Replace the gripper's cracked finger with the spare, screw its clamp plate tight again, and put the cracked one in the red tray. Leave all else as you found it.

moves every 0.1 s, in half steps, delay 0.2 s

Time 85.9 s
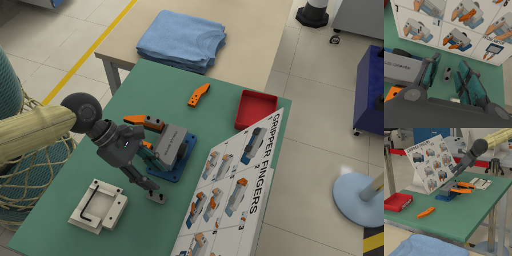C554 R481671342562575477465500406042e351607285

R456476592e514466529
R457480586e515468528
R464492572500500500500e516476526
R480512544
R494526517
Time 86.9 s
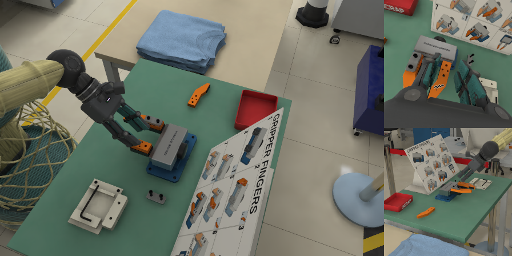C554 R469669367562575477465500406042e356599293

hold
hold
R500500500
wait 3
R502508501
R501516503
R501522503
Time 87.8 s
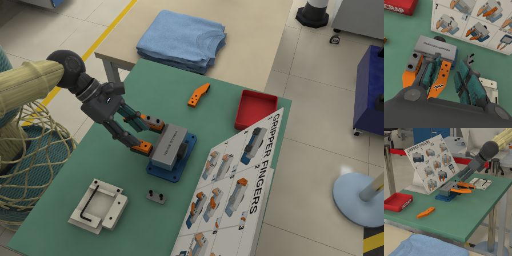C554 R469670366562575477465500406042e356599293

R499522502e508514497
R499524502e507516495
R500522500e506512496
R500516500
R499510502
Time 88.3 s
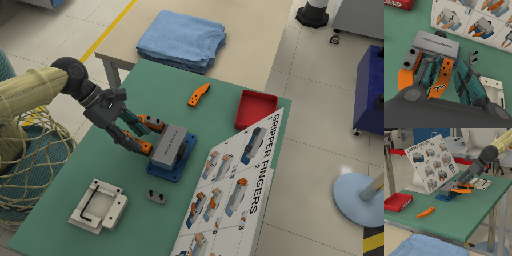C554 R469676367562575477465500406042e359602292

hold
hold
R500500500500500500460
R500500500500500500460
R500500500500500500460
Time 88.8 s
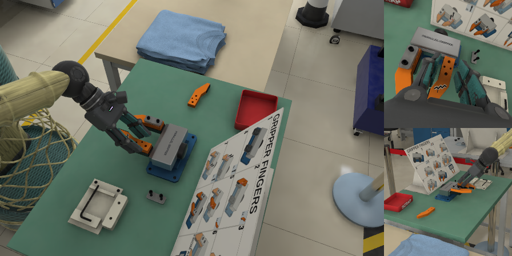C554 R469677367562575477465500406041e359602292

hold
R502500501
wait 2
R500482500
R500462500e488486501
R500434500e483476503
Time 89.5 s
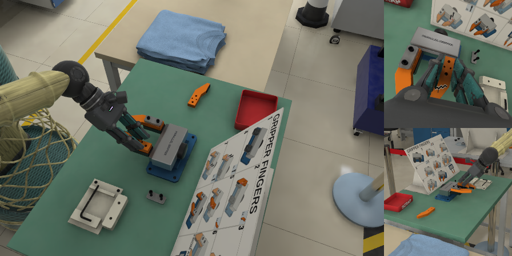C554 R469677367562575477465500406025e358602293

R500418504e480468508
R504420515e489466517
R508438533e505470527
R514478558e533478541
R516512580e555486552
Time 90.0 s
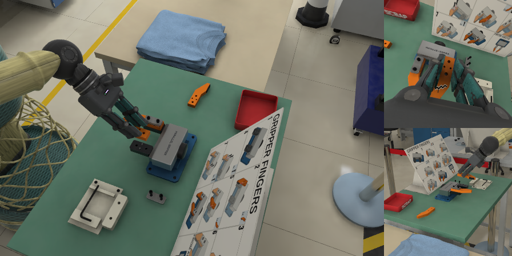C554 R469659369562575477465500406025e356594296

R520532595e569494563
R522540600e573498570
R522542600501500498500e572502571
R520542599e570506575
R520542599e569510577
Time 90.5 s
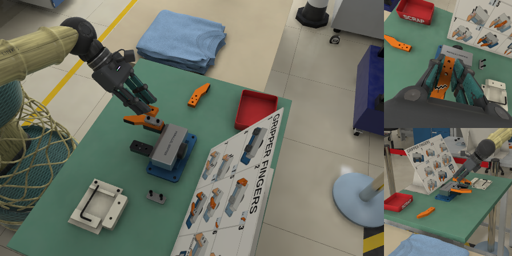C554 R475664391562575476465500406025e373592313

R520542599e567512580
R520542599e564516583
R520542599e559520583
R518540589e553522578
R515540577e545522567
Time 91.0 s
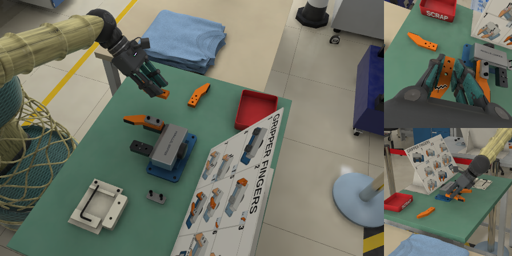C554 R481676418562575476465500406025e391596335

R509540549e531520545
R502536519e518518518
R499522502
hold
hold
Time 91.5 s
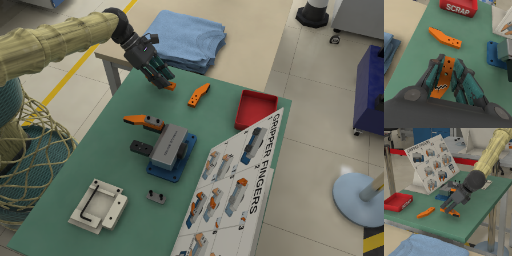C554 R484686432562575477465500406025e399601345

hold
R499506497
R499512497
R500518500501500503500
R499518502
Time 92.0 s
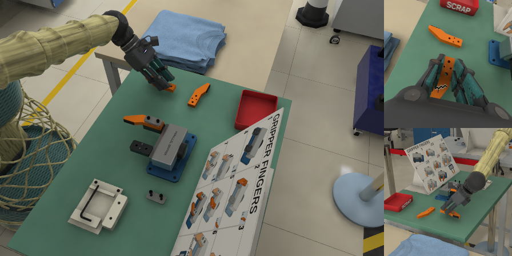C554 R483687431562575477465500406025e399601345

R499518502e506514496
R498516499
R498514499
R500508500
hold
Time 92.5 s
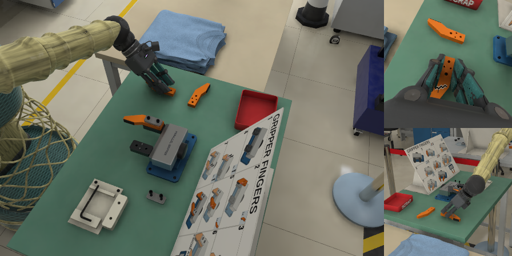C554 R483692431561576477465500406025e400604345

hold
R500500500
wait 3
R500500500500500500517
hold
hold
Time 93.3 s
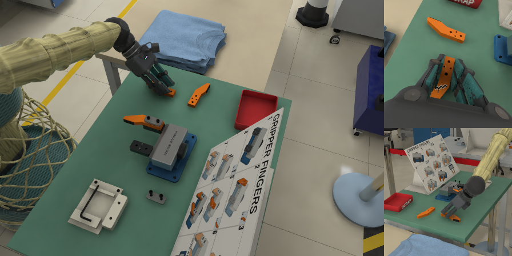C554 R483692431561576477465500406025e400603345

hold
hold
hold
R500484500
R502468501
R504452500508508502500e491488491
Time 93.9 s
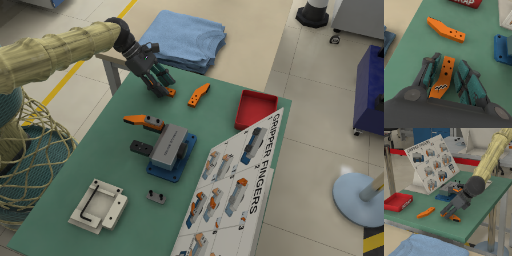C554 R483691431561576477465500406042e400603345

R513450497517518506500e494500486
R527470491530536511500e505520485
R537494489544554515500e518542487
R545508487547566517500e524552492
R545508487545570518500e524552501
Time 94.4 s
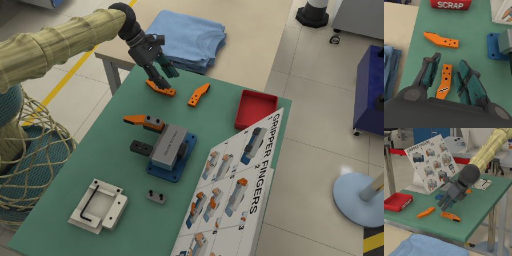C554 R488682430550584480442516420042e400605342

R544506488539572520500e526548511
R544506488534572521500e526544520
R542508487530574521500e527540527
R541508485524576523500e524538532
R540506487520572523500e526534542
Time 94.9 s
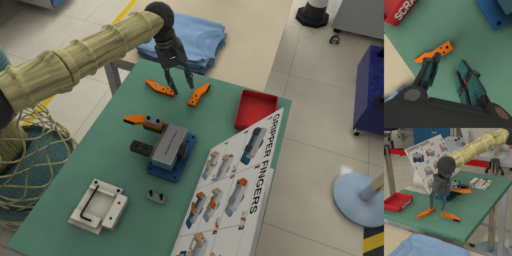C554 R500684426521597489403519483042e407618345

R538506490516566521500e523532543
R529502492509552518500e519526538
R519502494504536513500
R510502498502518505500
hold
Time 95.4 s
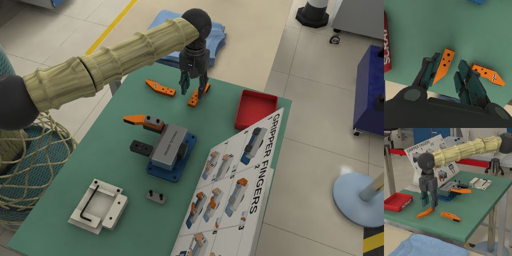C554 R509686423498600497407500538042e413626356

hold
hold
hold
R499506497
R500516496
R501522494
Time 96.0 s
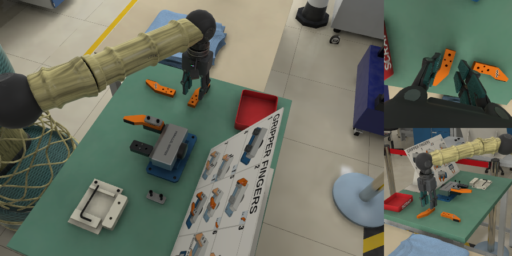C554 R510686423498600497408500540042e413626356

R500526496
R499524497
R500522500498498499500
R500516500
R500512500500500500500
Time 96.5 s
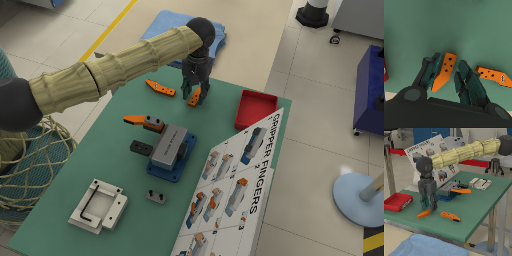C554 R510692422498600496408500540042e413629355

hold
hold
R499498502500500500460
R499498502500500500460
R500500500500500500461
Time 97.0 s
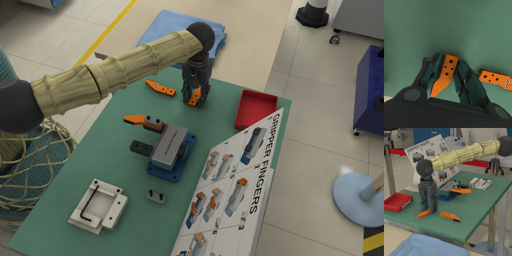C554 R510694421498600496408500539042e414629355

R500500500
hold
hold
R500482500e500498500
R498464499500498500500e496490498
R490444488500490500500e490476488
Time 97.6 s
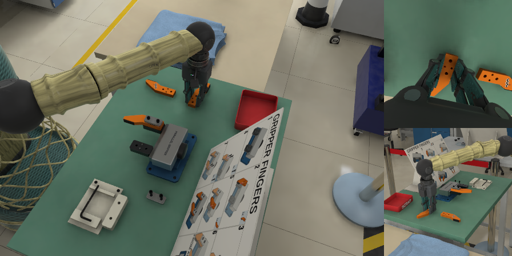C554 R510694422498600496408500539025e414629355

R481434475500480500500e483468471
R466440447502458501500e471468437
R450452426502440501500e462474410
R442462415502432501500e453484396
R443460413502430501500e450486399
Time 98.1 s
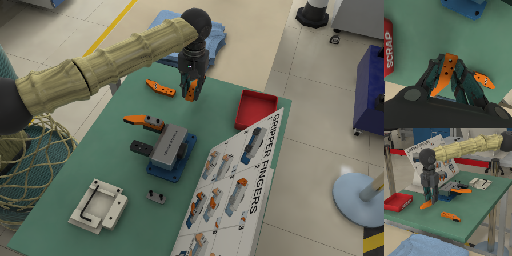C554 R504679414500600496401500517025e407622342

R442460415501428503500e449492405
R440460414501428503500e445494408
R443464413501428503500e443498412
R443462413499428502500e442502415
R442462415499430502500e439502421
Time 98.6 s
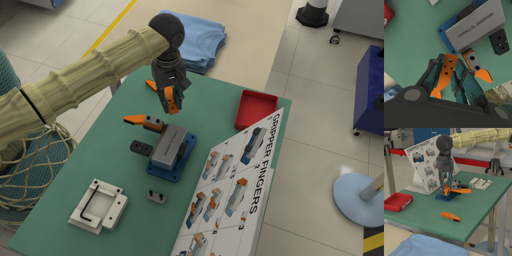C554 R488669391502600497412501453025e392619316

R442466415499430502500e437504424
R448480425499438502500e444510434
R459504439499448502500e454522444
R476540463499466502500e473532460
R488568483499484502500e488536474
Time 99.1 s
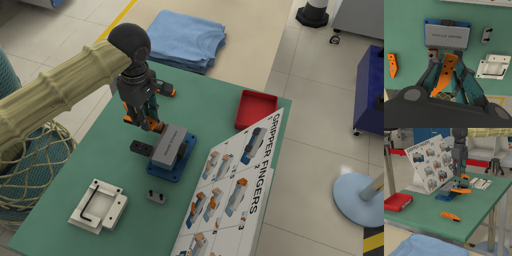C554 R473661370504600498455500411025e377621297

R498566495e498532486
R500546500500500500500
R499524502
hold
hold
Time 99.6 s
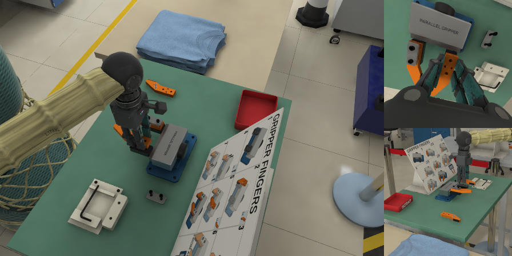C554 R471675366504600499465500406025e376628293

hold
R500502500
R500508500
R500512500498500499500
R500512500
R500510500
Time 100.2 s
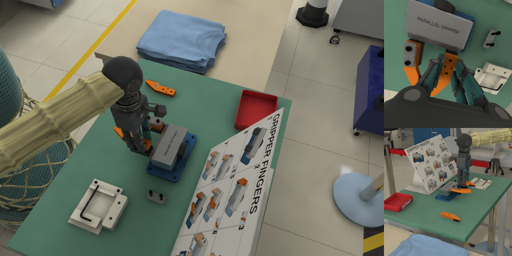C554 R471677366504600498465500406025e376629293

R500510500
R500508500
R499506502
hold
hold
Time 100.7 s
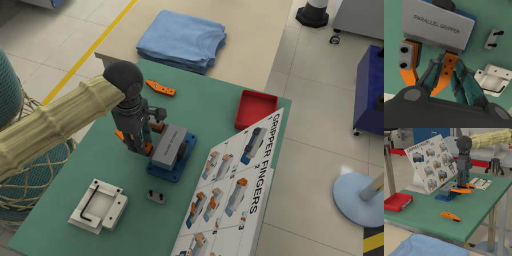C554 R471679366504600498465499406025e376629293

hold
R500502500500500500517
hold
hold
hold
hold
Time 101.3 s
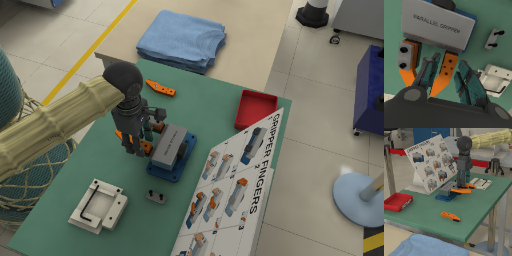C554 R471680366504600498465499406042e375629292

hold
R499484502
R500466500501500498492e497490501
R504450493498500495500e492484498
R511448479495500488500e483478494
R521466453491500473500e468482479
R532490431487500460500e451500460
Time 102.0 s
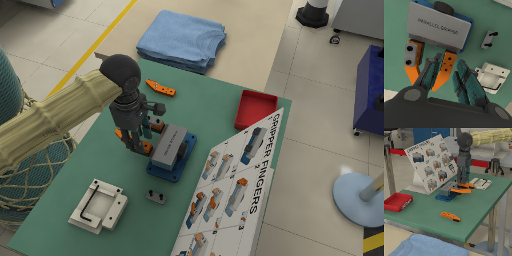C554 R471672365507600497465500406034e374626292

R537506418485500454500e444510452
R537510416482500451500e442518451
R537508418482500451500e441522453
R535512421483500454500e447526458
R526530439487500464500e461530467
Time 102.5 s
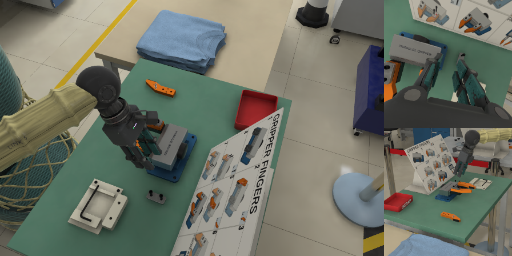C554 R480670345543589484465500406034e360628281

R517546462492500476500e475538474
R508550484496500487500e489532486
R502540496e498520495
R499524502
hold
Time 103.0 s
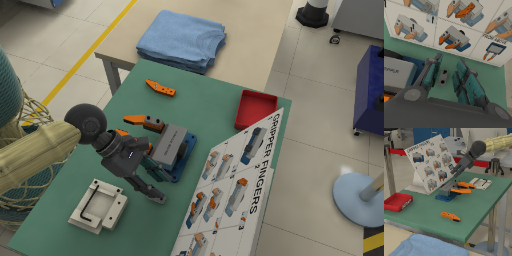C554 R485679334562575477465500406034e354636275

hold
hold
R499510502
R499520502
R500528500
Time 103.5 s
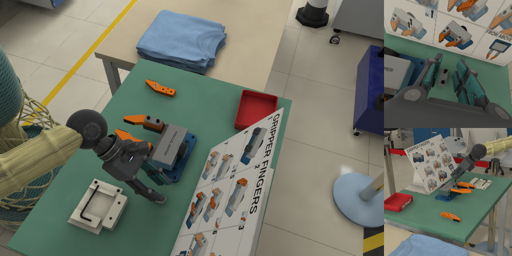C554 R485682334562575477465500406034e354636275

R500532500500498500500e502518496
R500532500e502520496
R500530500e503514499
R500520500e501514498
R499512502e499510497
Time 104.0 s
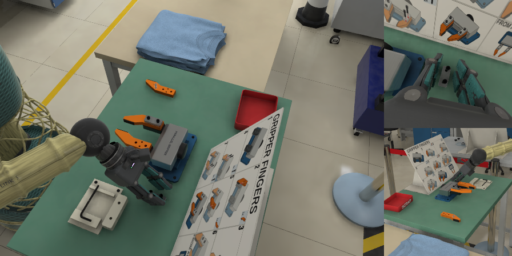C554 R485690333562575477466500406034e354640275

R499508502
hold
hold
R500500500500500500466
hold
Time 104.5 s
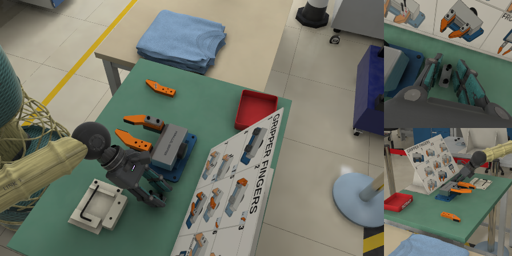C554 R485692334563575477466500406034e354641274

hold
hold
hold
hold
hold
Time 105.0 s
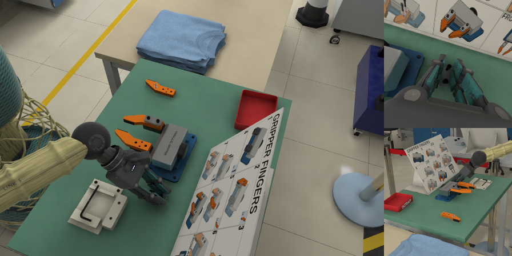C554 R485692334563575477466500406021e354641274

R499484502
R498466508
R490448529e508474511
R480442553e514468516
R473438572499502502500e521462521
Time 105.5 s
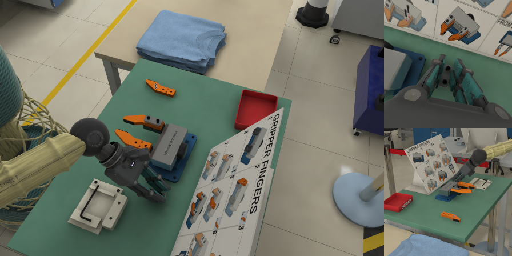C554 R484686336563574477466500406021e354638275

R472436580e525460526
R471434581e526458529
R472438580e525454530
R472446573e523460529
R477458564e522470527
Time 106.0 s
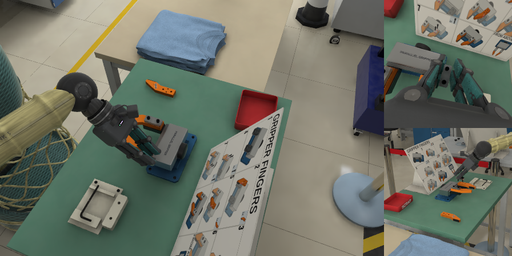C554 R476669356562575476465500406021e360627282

R485490539
R495518515
R499520502
hold
hold
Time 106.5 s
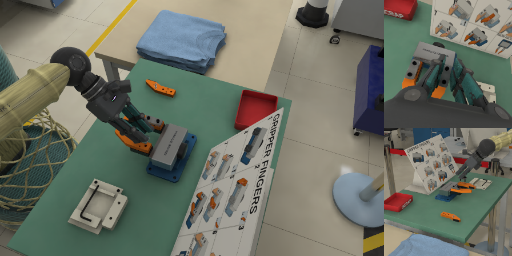C554 R473667365562575477465500406021e364624285

hold
hold
R501504498
R500508500
R500512500502500501500
R500512500
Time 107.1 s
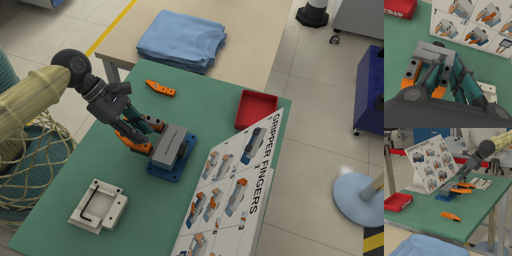C554 R473668365562575477465500406021e364624285

R500512500
R500512500e502512496
R502514501
R502514501
R499510502
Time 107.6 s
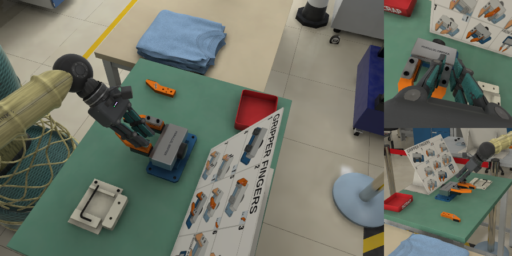C554 R473672365562575477465500406021e364626284

R499508502
R500508500
R500506500
hold
R500504500
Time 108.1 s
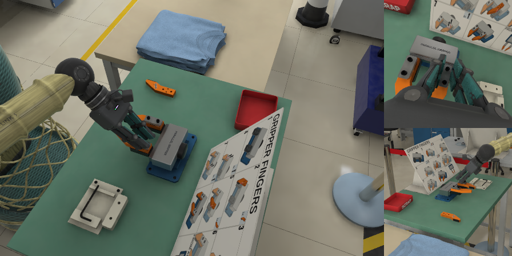C554 R473674365562575477465500406021e364627284

hold
hold
R500500500
hold
hold
hold
R500500500500500500513
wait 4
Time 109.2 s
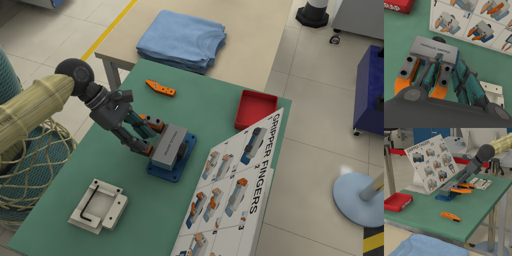C554 R473674365562575477465500406034e364627284

hold
R499486502
R499470502500500500482
R499452502504504502500e497480505
R501446503509510504500e501482507
R503462504521522511500e510490512
R504484504532536516500e520500514
